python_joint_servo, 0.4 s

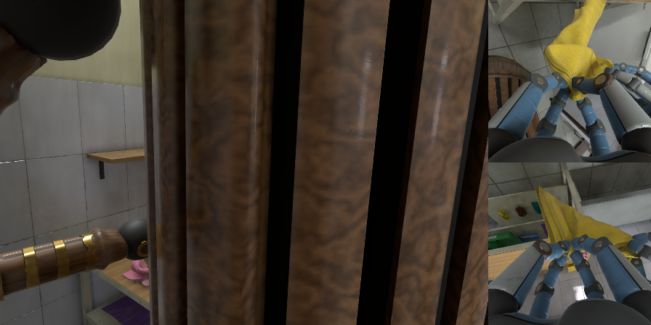R joints 98 57 -146 136 16 -52 -2, 403 -153 122, 42 37 -83, 29 81 51, 2, tips 0 -9 179, 15 0 180, 0 12 179, -15 0 179. L joints 80 48 -145 133 -166 51 54, 367 -14 127, 30 -57 -77, 82 -26 51, 3, tips 0 13 177, 14 1 177, -1 -9 178, -15 2 179. Torso joints 527. Base. Camera -278 205 592, 88 -45 -17, -45 -89 3
right.servo_j([1.703, 0.996, -2.546, 2.368, 0.273, -0.910, -0.032])
right.gripper.move(0.002)
right.move_thumb(0.000, -0.009, 0.179)
right.move_index(0.015, 0.000, 0.180)
right.move_middle(0.000, 0.012, 0.179)
right.move_ring(-0.015, 0.000, 0.179)
left.servo_j([1.396, 0.842, -2.536, 2.315, -2.890, 0.890, 0.944])
left.gripper.move(0.003)
left.move_thumb(0.000, 0.013, 0.177)
left.move_index(0.014, 0.001, 0.177)
left.move_middle(-0.001, -0.009, 0.178)
left.move_ring(-0.015, 0.002, 0.179)
torso.move(0.527)
base.move(0.000, 0.000, 0.000)

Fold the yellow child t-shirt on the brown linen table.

right.servo_j([1.705, 0.994, -2.549, 2.367, 0.268, -0.910, -0.032])
right.gripper.move(0.000)
right.move_thumb(0.000, 0.017, 0.161)
right.move_index(-0.021, 0.000, 0.153)
right.move_middle(0.000, -0.022, 0.153)
right.move_ring(0.020, 0.000, 0.154)
left.servo_j([1.403, 0.846, -2.543, 2.324, -2.891, 0.895, 0.945])
left.gripper.move(0.000)
left.move_thumb(0.000, -0.008, 0.163)
left.move_index(-0.018, 0.000, 0.153)
left.move_middle(0.000, 0.025, 0.151)
left.move_ring(0.018, 0.000, 0.153)
torso.move(0.529)
base.move(-0.002, 0.002, 0.000)
